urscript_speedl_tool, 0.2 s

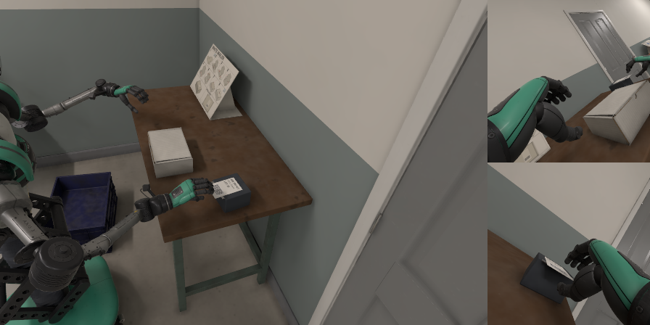R -77 805 816, 74 54 40, 48 -84 26, 40, tips 15 20 124, 21 74 125, 4 75 125, -13 75 121, -27 77 109. L -424 731 1276, 73 58 -36, -55 81 19, 62, tips 15 -8 124, 21 -85 125, 4 -85 125, -13 -85 122, -27 -88 109. Base. Camera 1771, 5 63 78, 100 -8 0

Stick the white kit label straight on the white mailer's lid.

speedl(in_tool([-0.002, 0.025, 0.062, 0.00, 0.00, 0.00]), a=5) # right
rq_move(150) # right
set_thumb([0.000, 0.000, 0.000]) # right
set_index([0.000, 0.000, 0.000]) # right
set_middle([0.000, 0.000, 0.000]) # right
set_ring([0.000, 0.000, 0.000]) # right
set_little([0.000, 0.000, 0.000]) # right
speedl(in_tool([0.000, 0.000, 0.000, 0.00, 0.00, 0.00]), a=5) # left
rq_move(90) # left
set_thumb([0.000, 0.000, 0.000]) # left
set_index([0.000, 0.000, 0.000]) # left
set_middle([0.000, 0.000, 0.000]) # left
set_ring([0.000, 0.000, 0.000]) # left
set_little([0.000, 0.000, 0.000]) # left
set_base([0.000, 0.000, 0.00])
